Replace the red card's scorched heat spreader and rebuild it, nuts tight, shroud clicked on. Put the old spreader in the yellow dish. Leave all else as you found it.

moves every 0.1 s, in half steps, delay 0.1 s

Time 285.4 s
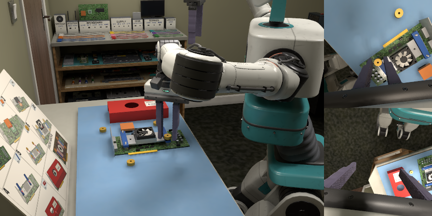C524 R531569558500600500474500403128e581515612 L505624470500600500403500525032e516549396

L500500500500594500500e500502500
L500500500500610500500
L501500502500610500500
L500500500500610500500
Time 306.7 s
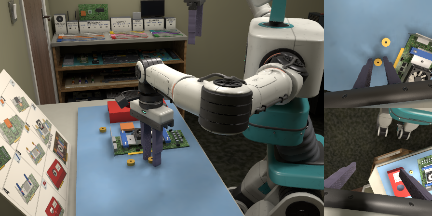C524 R531569558500600500474500403128e581515612 L494631449501600500434500575032e528558382

L500464500
L500444500e504478500
L504444509500504500540
L508460527500512500540
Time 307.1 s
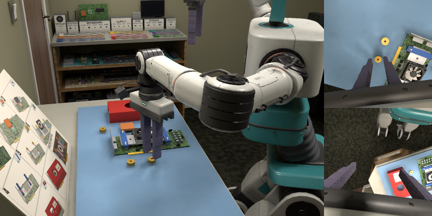C524 R531569558500600500474500403128e581515612 L493621449500600500434500575032e529554383

L515478550500524500540
L523492577500536500540
L529500594500544500540
L530502596500546500540
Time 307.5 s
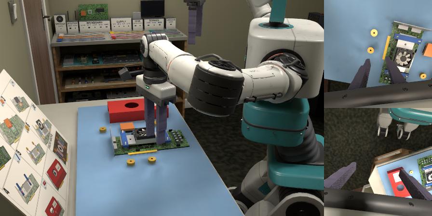C524 R531569558500600500474500403128e581515612 L497617462500600500452500588066e519549393

L528506584502538499531e455478566
L519516561502528499500
L511518534502516499500
L505510513502506499500
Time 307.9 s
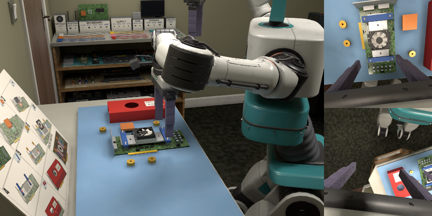C524 R531569558500600500474500403128e581515612 L503619478500600499477501597105e511547405

hold
hold
hold
L499514498
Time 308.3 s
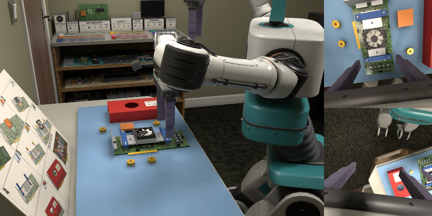C524 R531569558500600500474500403128e581515612 L503620479500600500478500597105e511547405

L499526498
L500528500
L500522500
L500514500
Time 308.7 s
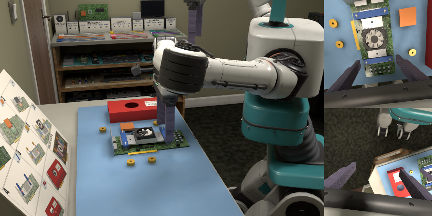C524 R531569558500600500474500403128e581515612 L503625479500600500478500597105e510549405

L500508500500500500472
L500504500
hold
hold
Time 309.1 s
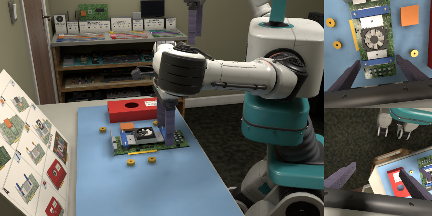C524 R531569558500600500474500403128e581515612 L503627479500600500478500597105e510550405

L498500501
hold
hold
hold
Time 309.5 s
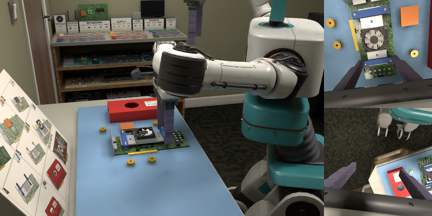C524 R531569558500600500474500403128e581515612 L503627479500600500478500597089e510550405

hold
L500492500
L500482500
L500470500
L501462497
L503466486
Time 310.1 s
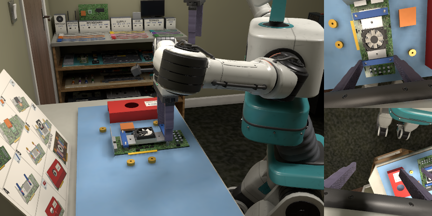C524 R531569558500600500474500403128e581515612 L503622479500600500478500597089e511548404

L503474469
L507486446
L511496427
L510500415e560522426
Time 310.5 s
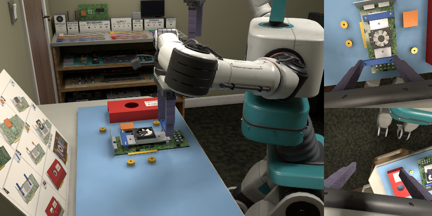C524 R531569558500600500474500403128e581515612 L504617470500600501478499597089e518549394

L512500408e570522426
L511500412e569530435
L511502421
L507510440
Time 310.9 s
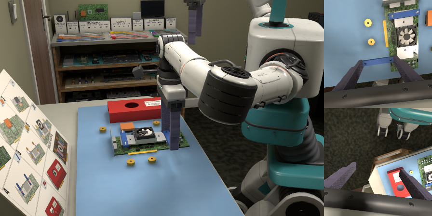C524 R531569558500600500474500403128e581515612 L507617451500600501478499597089e534556379

L504522460
L503540480
L500550496
L500546500
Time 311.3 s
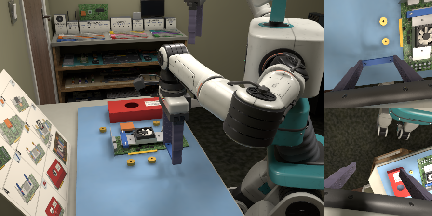C524 R531569558500600500474500403128e581515612 L508624443500600500478500597089e539561375

L500534500
L500524500
L500516500
L498508501
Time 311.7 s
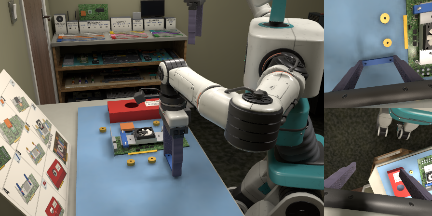C524 R531569558500600500474500403128e581515612 L508631443500600500478500598089e539562375

L500502500
hold
hold
L500500500500500500516
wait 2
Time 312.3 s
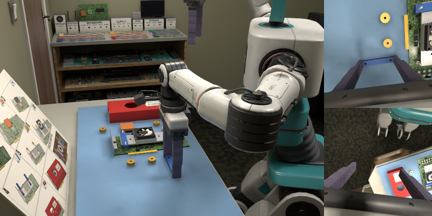C524 R531569558500600500474500403128e581515612 L507631443500600500478500598089e539562375

hold
hold
hold
L500496500
L500490500
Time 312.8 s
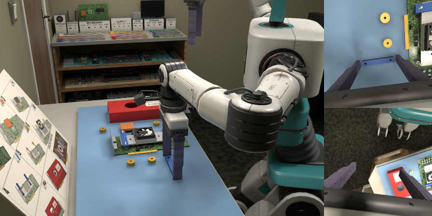C524 R531569558500600500474500403128e581515612 L508631443500600500478500598105e539562375

L500480500
L500470500
L500462500
L500456500
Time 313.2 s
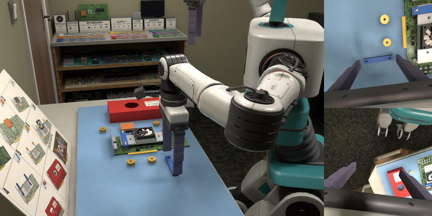C524 R531569558500600500474500403128e581515612 L508625443500600500478500598105e539561375

L493458505
L484468515
L468480527
L450492538e450468538
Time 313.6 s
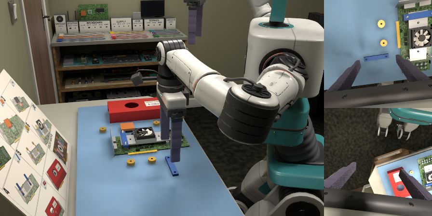C524 R531569558500600500474500403128e581515612 L504617447500600500478500598105e534558378

L438498549
L431500556
L428500559
L427500560
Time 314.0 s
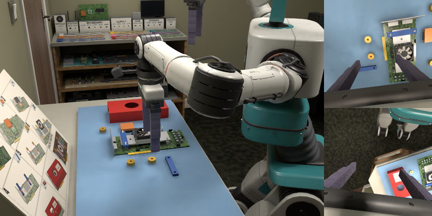C524 R531569558500600500474500403128e581515612 L489617458501600500478501597105e521551391

L428500558
L435502553
L446508544e468490551
L460516530
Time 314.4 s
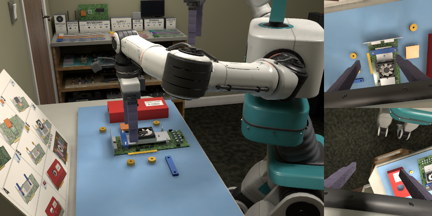C524 R531569558500600500474500403128e581515612 L475618470501600500478501597105e511549404

L477516517
L489510506
hold
hold
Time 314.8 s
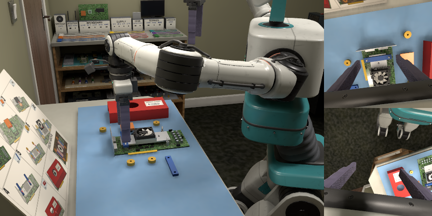C524 R531569558500600500474500403128e581515612 L472620472500600500478500598105e509549407

hold
L500514500
L500526500
L501528497
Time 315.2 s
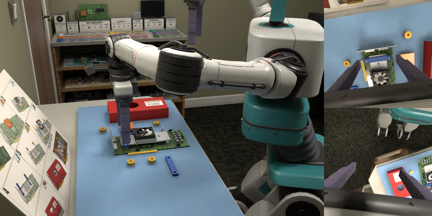C524 R531569558500600500474500403128e581515612 L472623472500600500478500598105e509551407

L502522499
L500516500
L500510500500500500472
hold
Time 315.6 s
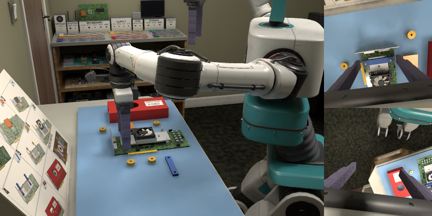C524 R531569558500600500474500403128e581515612 L472626472500600500478500598105e508552407

hold
hold
hold
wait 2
L500492500
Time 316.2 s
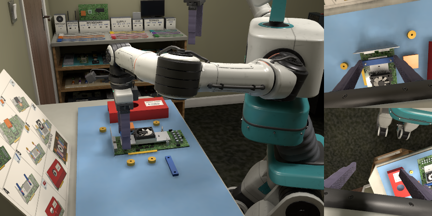C524 R531569558500600500474500403128e581515612 L472627472500600500478500598089e508552407

L500482500
L500470500
L497462499
L486464497
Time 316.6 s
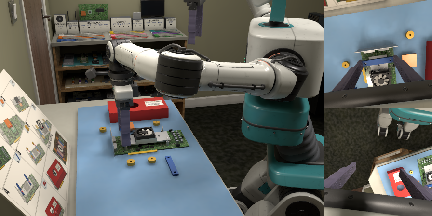C524 R531569558500600500474500403128e581515612 L472622472500600500478500597089e509550407

L472474494
L450486487
L432496483
L425502482
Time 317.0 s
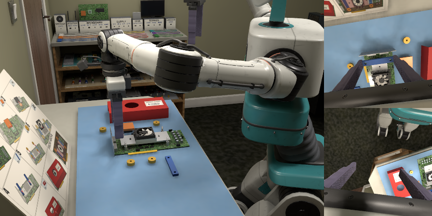C524 R531569558500600500474500403128e581515612 L463617470501600500478500598089e507550410

L426504481
L443510485
L462522491
L481538494
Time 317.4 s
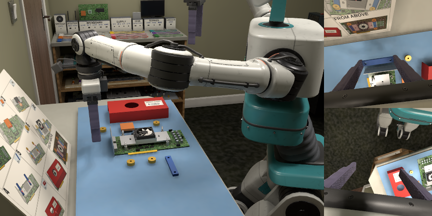C524 R531569558500600500474500403128e581515612 L449619466501600500478500598089e504552416

L495550498
L499546498
L500536500
L500524500
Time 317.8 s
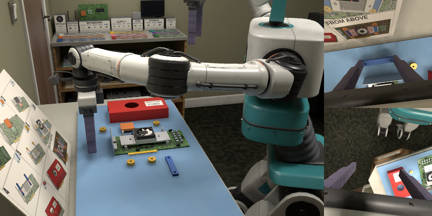C524 R531569558500600500474500403128e581515612 L448628465500600500478500598089e504556415

L500518500
hold
hold
L500502500500500500516
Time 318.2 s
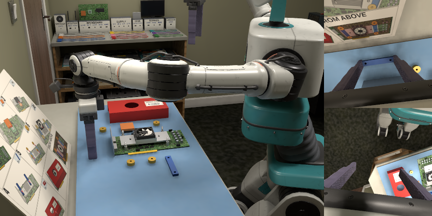C524 R531569558500600500474500403128e581515612 L448631465500600500478500598089e503557415

Le501492502
hold
hold
hold
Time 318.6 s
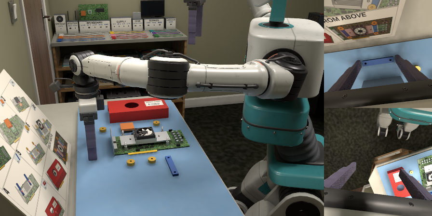C524 R531569558500600500474500403128e581515612 L448631465500600500478500598105e503556416

hold
L500500500
L500494500
L500486500
L501472502
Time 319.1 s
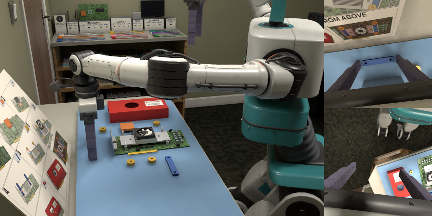C524 R531569558500600500474500403128e581515612 L448630465500600500478500598105e504555415

L498464501
L500458500
L503456501500500500470
L516460502
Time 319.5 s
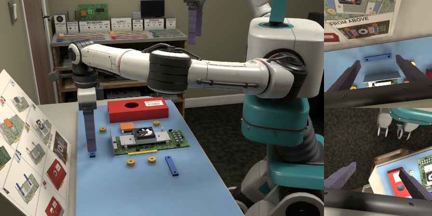C524 R531569558500600500474500403128e581515612 L448621466500600500478500598105e504552415

L533472509
L557486515
L580496519
L594500522
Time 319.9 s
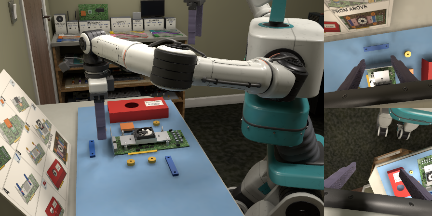C524 R531569558500600500474500403128e581515612 L460617469499600500478500597075e507550410

L601500524
L599500524
L590502522e510490488
L568512517e506492493
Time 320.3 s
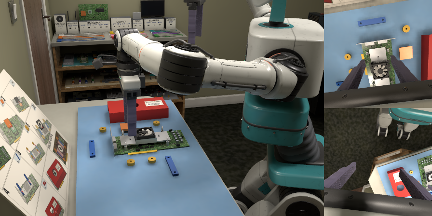C524 R531569558500600500474500403128e581515612 L481617474499600500478500598075e511548404

L545520511
L521514505
hold
L501500502
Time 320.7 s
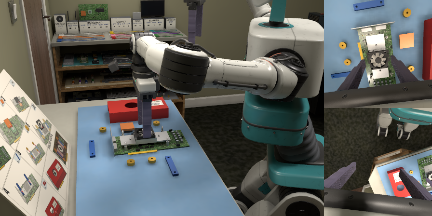C524 R531569558500600500474500403128e581515612 L487620475500600500478500597075e511548404

hold
L500504500
L500516500
L501528502
L501530502
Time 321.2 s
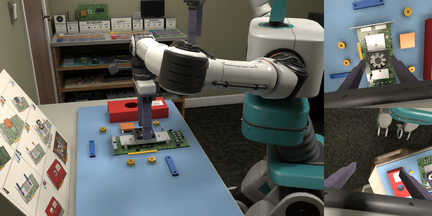C524 R531569558500600500474500403128e581515612 L487623476500600500478500597075e510550404

L500524500
L500516500
L500510500500500500468
L500506500
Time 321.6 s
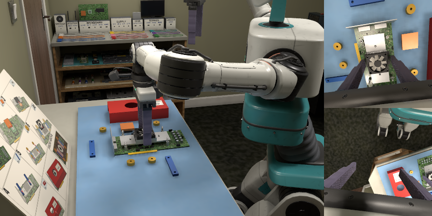C524 R531569558500600500474500403128e581515612 L487627476500600500478500597075e510551405

hold
hold
hold
hold
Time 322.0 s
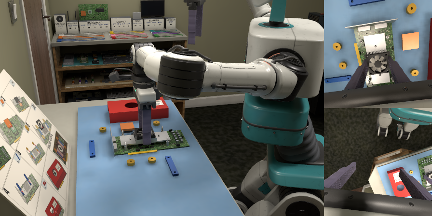C524 R531569558500600500474500403128e581515612 L487627476500600500478500597055e510551405

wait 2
L500496500
L500490500
L500484500
L500478500
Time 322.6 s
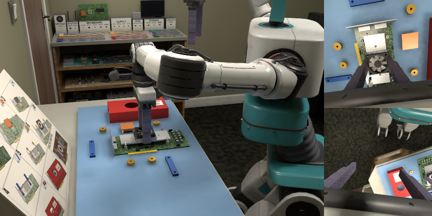C524 R531569558500600500474500403128e581515612 L487626476500600500478500597055e510551404

L500470500
L499462498
L499464485
L499474468
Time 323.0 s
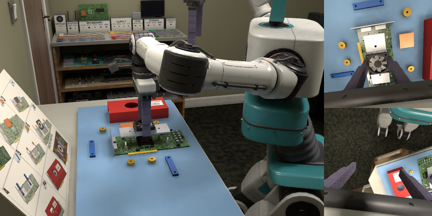C524 R531569558500600500474500403128e581515612 L487618474500600500478500598055e511548403

L496486444
L494496423
L494500410
L493500404e554516439
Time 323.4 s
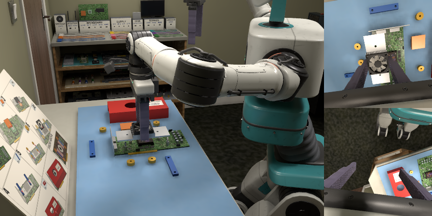C524 R531569558500600500474500403128e581515612 L486617459500600501478499597055e520552391

L495498401
L495498401
L494500406
L494502417
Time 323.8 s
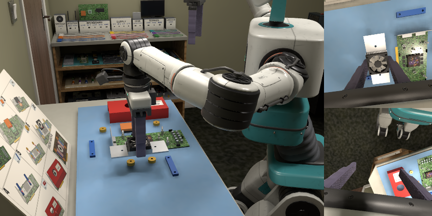C524 R531569558500600500474500403128e581515612 L485617437500600501478499598055e533557379

L494508438
L498520460
L499538481
L500550494
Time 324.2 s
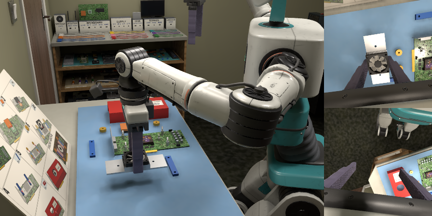C524 R531569558500600500474500403128e581515612 L484622427500600500478500597055e538561376

L500546500
L501534502
L500522500
L500516500
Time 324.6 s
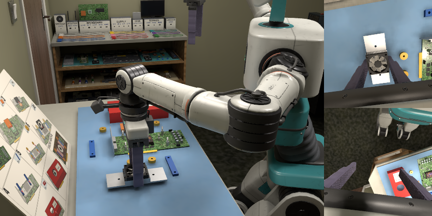C524 R531569558500600500474500403128e581515612 L484630427500600500478500598055e538562375

L500508500
hold
hold
L500500500500500500520
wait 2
